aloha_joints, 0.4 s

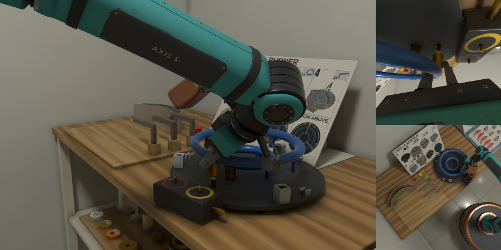R joints 7 8 109 42 85 -140, 656 77 80, -17 69 -70, -88 -43 -21, 27. Camera 349 -535 327, 37 89 -25, 92 -39 0
[0.121, 0.131, 1.899, 0.730, 1.480, -2.439, 0.24]

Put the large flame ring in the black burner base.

[0.122, 0.129, 1.903, 0.741, 1.472, -2.455, 0.00]
